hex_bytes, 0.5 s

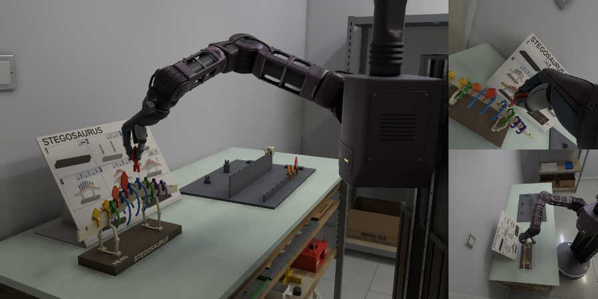R -214 243 1009, -2 100 2, -89 -2 45, 0, tips 13 32 105, 21 45 106, 5 45 105, -9 36 47, -18 35 42. Base. Camera 474, 0 22 98, 100 0 0

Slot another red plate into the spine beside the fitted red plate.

8A47F68C97FA80E803FFF800800800800800800800800800800800800800800800800800800
